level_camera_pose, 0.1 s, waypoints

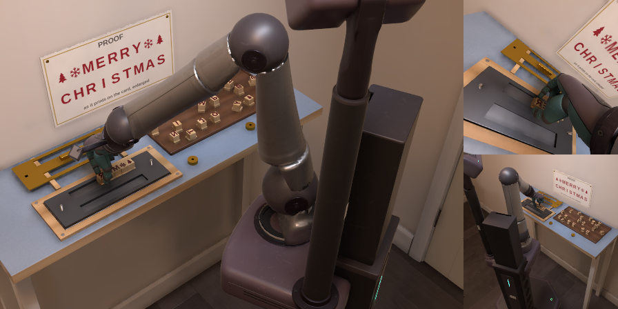R -280 982 1038, -1 100 -1, -63 0 78, 14, tips 15 27 124, 15 67 126, 7 44 69, -10 40 62, -22 39 56. Base. Camera 1013, 1 66 75, 100 -2 0
R430746509499600499437500578014t500500500i500500500m500500500r500500500l500500500 B500500500

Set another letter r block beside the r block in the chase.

R430745510499600499437500578013m499500505r500500501l500500502
